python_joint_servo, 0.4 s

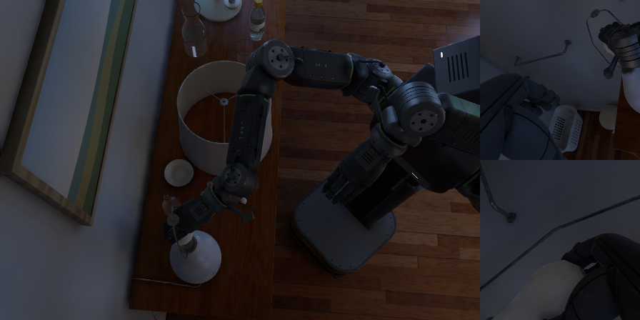R joints 122 35 -122 85 53 -50 68, 709 -220 527, 44 -19 -88, 89 2 45, 57, tips 13 7 105, 18 76 105, 3 76 105, -10 71 102, -22 68 93. L joints 169 1 -123 72 -39 81 -127, 409 -45 761, 0 0 -100, -100 0 0, 81, tips 13 10 103, 18 -89 104, 3 -89 105, -11 -90 102, -24 -88 86. Torso joints 945. Camera 743 23 1554, -24 -27 -93, -76 65 1
right.servo_j([2.129, 0.617, -2.123, 1.486, 0.925, -0.871, 1.187])
right.gripper.move(0.057)
right.move_thumb(0.013, 0.007, 0.105)
right.move_index(0.018, 0.076, 0.105)
right.move_middle(0.003, 0.076, 0.105)
right.move_ring(-0.010, 0.071, 0.102)
right.move_little(-0.022, 0.068, 0.093)
left.servo_j([2.957, 0.017, -2.145, 1.250, -0.688, 1.411, -2.213])
left.gripper.move(0.081)
left.move_thumb(0.013, 0.010, 0.103)
left.move_index(0.018, -0.089, 0.104)
left.move_middle(0.003, -0.089, 0.105)
left.move_ring(-0.011, -0.090, 0.102)
left.move_little(-0.024, -0.088, 0.086)
torso.move(0.945)

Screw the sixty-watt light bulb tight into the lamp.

right.servo_j([2.107, 0.446, -2.135, 1.369, 0.947, -1.185, 1.393])
right.gripper.move(0.042)
right.move_thumb(0.013, 0.019, 0.104)
right.move_index(0.017, 0.065, 0.105)
right.move_middle(0.003, 0.071, 0.105)
right.move_ring(-0.010, 0.068, 0.102)
right.move_little(-0.023, 0.071, 0.092)
left.servo_j([2.957, 0.016, -2.144, 1.247, -0.688, 1.413, -2.213])
